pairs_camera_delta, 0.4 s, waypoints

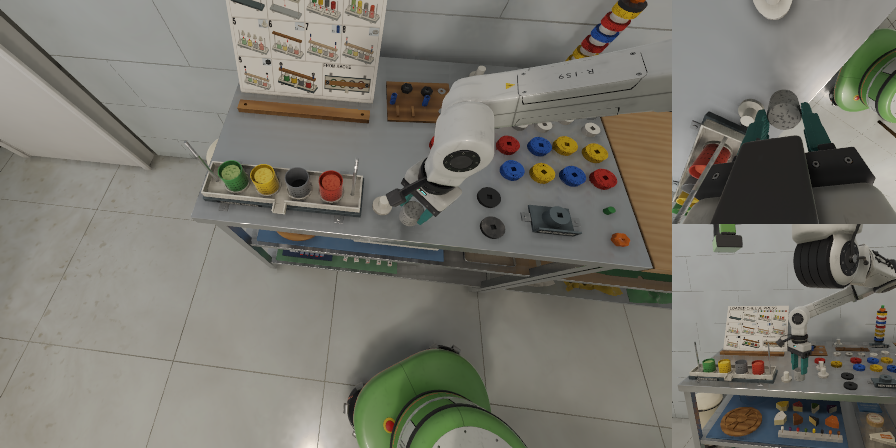R 177 -34 556, 0 37 93, 62 73 -29, 48. Base. Head -24 69. Camera 583, 0 -36 -93

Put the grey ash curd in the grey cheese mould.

position x=-45 y=+2 z=-44 rotation rx=+0.0 ry=+0.0 rz=-0.1 grip=-4 | base forward=+0 left=+0 turn_left=+0.0
